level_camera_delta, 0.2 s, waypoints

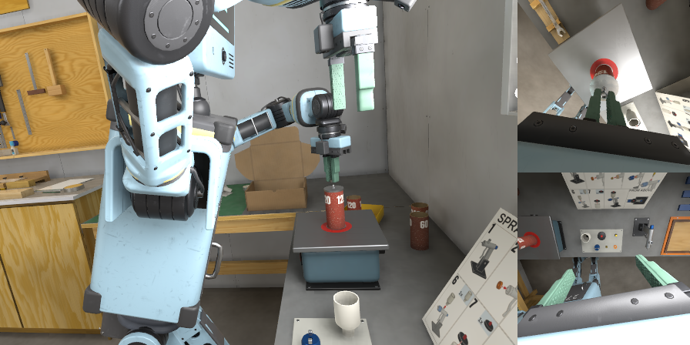R 140 18 503, 0 100 0, 5 0 -100, 110. L 189 242 916, 0 100 0, 61 0 -79, 12. Base. Camera 531, -3 21 98, 99 12 0

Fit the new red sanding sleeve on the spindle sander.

R500500500 L500510500500500500489 B500500500
